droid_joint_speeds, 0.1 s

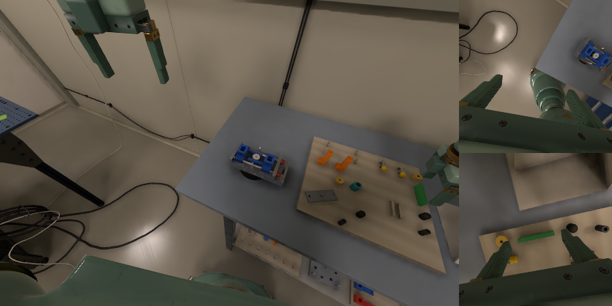R joints 98 66 -105 81 109 -98 153, 492 -526 72, -7 -25 -97, -96 26 0, 86. L joints 145 50 -112 104 161 -120 92, 444 259 358, 0 0 -100, 0 -100 0, 110. Torso joints 286. Base. Camera 161 15 514, 61 12 -78, 19 -98 0

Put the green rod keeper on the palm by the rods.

[-0.19, -0.07, -0.01, -0.09, -0.14, 0.24, -0.07, 0.22, 0.00, 0.00, 0.00, 0.00, 0.00, 0.00, 0.00, 0.00, 0.000, 0.000, 0.000, 0.00]
